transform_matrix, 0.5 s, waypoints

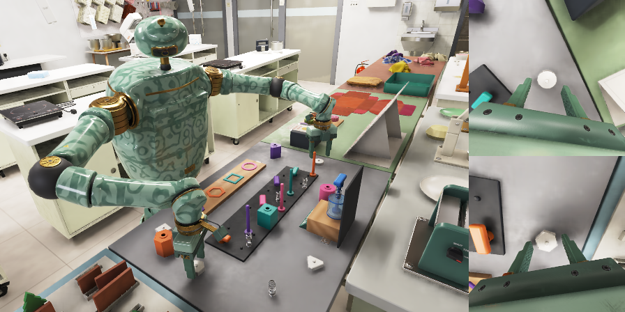R 492 -340 23, -1 0 -100, 36 -93 0, 57. L 550 357 46, 0 0 -100, 71 71 0, 60. Base. Camera 917 -719 616, -53 71 -46, 82 58 -5
right matrix: 0.933 0.360 -0.005 0.492 0.360 -0.933 -0.001 -0.340 -0.005 -0.001 -1.000 0.023; gripper: 0.057
left matrix: -0.709 0.706 0.003 0.550 0.706 0.709 -0.002 0.357 -0.004 0.001 -1.000 0.046; gripper: 0.060
base: 0.000 0.000 0.000

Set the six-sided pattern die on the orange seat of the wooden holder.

right matrix: 0.933 0.360 0.002 0.491 0.360 -0.933 0.002 -0.340 0.003 -0.001 -1.000 0.018
left matrix: -0.708 0.706 0.003 0.550 0.706 0.708 -0.002 0.357 -0.004 0.001 -1.000 0.046
